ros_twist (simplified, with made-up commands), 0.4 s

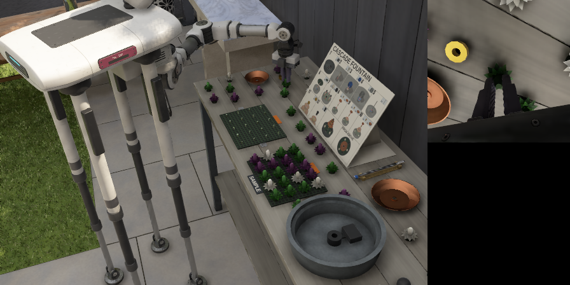R 766 -143 863, 0 0 -100, 26 -97 0, 12. Base. Camera -568 -1480 1959, 45 66 -60, 78 -62 -10

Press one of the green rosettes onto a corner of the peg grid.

twist: {linear: {x: -0.001, y: -0.001, z: 0.027}, angular: {x: 0.00, y: 0.00, z: -0.01}}
gripper: {position: 0.000}
cmd_vel: {linear: {x: 0.000, y: 0.000}, angular: {z: 0.000}}
